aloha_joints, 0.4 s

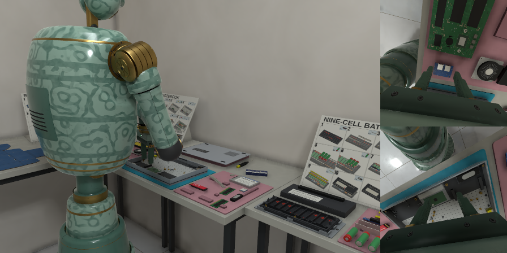R joints 24 8 -63 111 78 -144 141, 273 4 62, 2 1 -100, 24 97 2, 62. L joints 64 53 -106 128 74 -85 18, 276 211 50, 0 0 -100, 100 0 0, 51. Torso joints 398. Base. Camera -538 -1046 506, 70 68 -22, 70 -71 1
[1.122, 0.931, -1.851, 2.228, 1.284, -1.483, 0.322, 0.46, 0.417, 0.131, -1.106, 1.940, 1.364, -2.508, 2.459, 0.56, 0.398, 0.000, 0.000, 0.000]

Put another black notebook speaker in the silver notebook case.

[1.122, 0.930, -1.851, 2.228, 1.284, -1.484, 0.324, 0.46, 0.328, 0.385, -0.920, 2.119, 1.414, -2.480, 2.580, 0.56, 0.398, 0.000, 0.000, 0.000]
